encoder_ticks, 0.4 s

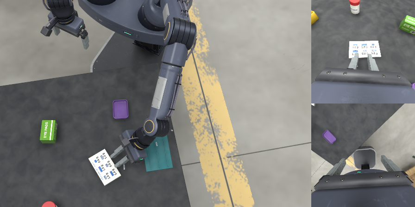R joints -42 32 -9 76 -12 84 36, 445 -3 250, 0 0 -100, 0 -100 0, 110. L joints 18 53 -5 62 37 40 94, 708 316 44, 57 -41 -71, -59 -81 -1, 27. Torso joints 466. Camera 995 586 1383, -38 -17 -91, -47 88 3
1567,2411,1940,2913,1915,3002,2459,110,2251,2645,1993,2753,2474,2504,3115,27,466

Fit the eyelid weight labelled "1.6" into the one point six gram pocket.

1567,2411,1940,2913,1915,3002,2459,110,2314,2757,2008,2506,2422,2767,3037,27,466
